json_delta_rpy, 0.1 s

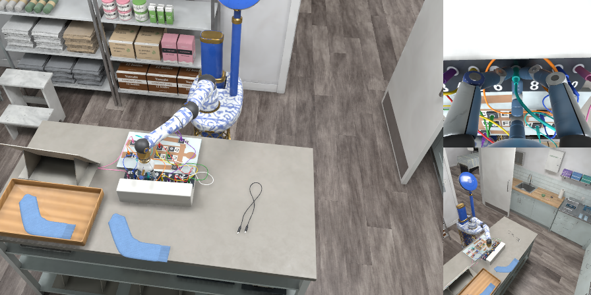R 653 -232 71, 0 -2 -100, -48 -88 1, 10, tips 0 -15 145, 11 6 144, -10 6 144. Base. Camera 1852 280 1796, -64 -7 -76, -12 99 1

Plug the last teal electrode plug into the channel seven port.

{"arm": {"position": {"x": -0.3, "y": -0.1, "z": 8.1}, "rotation": {"roll": -0.2, "pitch": -0.5, "yaw": 0.0}, "grip": 0.08, "thumb": {"thumb_x": 0.0, "thumb_y": -0.9, "thumb_z": -0.3}}}
